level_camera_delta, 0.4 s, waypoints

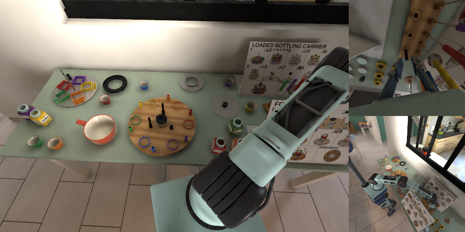R 697 633 524, 20 97 13, -56 1 83, 28. Base. Camera 751, 0 83 56, 100 0 0

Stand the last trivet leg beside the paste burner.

R500519500500499500500
